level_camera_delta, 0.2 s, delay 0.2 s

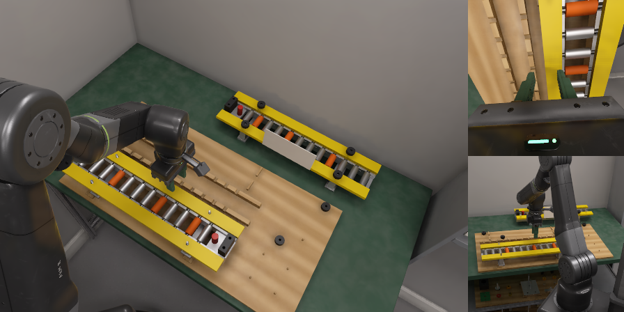R -97 798 438, 0 100 0, -52 0 -85, 38. Base. Camera 905, 5 84 54, 100 -6 0

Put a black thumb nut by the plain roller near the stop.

R599508495500500500500 B500500500
